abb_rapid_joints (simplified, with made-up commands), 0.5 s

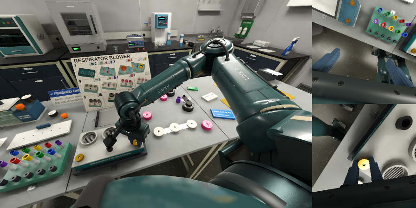R joints 103 25 -110 121 -87 72 141, 338 -58 74, 1 0 -100, 75 67 1, 24. L joints -7 114 18 104 116 -93 20, 373 424 266, 0 0 -100, 0 -100 0, 110. Torso joints 392. Base. Head -26 41. Camera 105 -36 477, 68 -33 -66, -43 -90 0
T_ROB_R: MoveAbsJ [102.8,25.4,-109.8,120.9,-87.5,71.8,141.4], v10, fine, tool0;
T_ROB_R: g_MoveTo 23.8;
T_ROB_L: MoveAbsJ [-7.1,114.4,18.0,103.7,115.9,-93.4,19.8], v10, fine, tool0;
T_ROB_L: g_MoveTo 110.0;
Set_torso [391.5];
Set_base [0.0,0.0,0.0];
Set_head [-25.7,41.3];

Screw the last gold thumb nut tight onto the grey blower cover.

T_ROB_R: MoveAbsJ [102.6,25.2,-109.8,120.9,-87.7,72.0,168.6], v10, fine, tool0;
T_ROB_R: g_MoveTo 14.2;
T_ROB_L: MoveAbsJ [-7.2,114.4,18.0,103.7,115.9,-93.4,19.8], v10, fine, tool0;
Set_base [0.0,0.1,0.0];
